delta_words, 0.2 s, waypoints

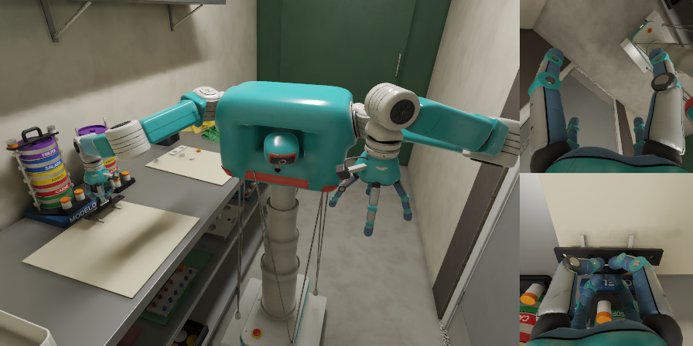R -582 611 939, -1 100 0, -90 0 -43, 12, tips 0 -12 121, 13 0 121, 0 13 121, -13 0 120. L 224 356 506, 0 100 0, -95 0 32, 126, tips 0 73 123, 73 0 123, 0 -73 123, -73 0 123. Base. Camera 696, 0 47 88, 100 0 0

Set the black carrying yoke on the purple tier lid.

R left 4 up 47 away 7 close 12t500525481i464500468m500464468r534500471 L right 0 tipaway 0 B500500500
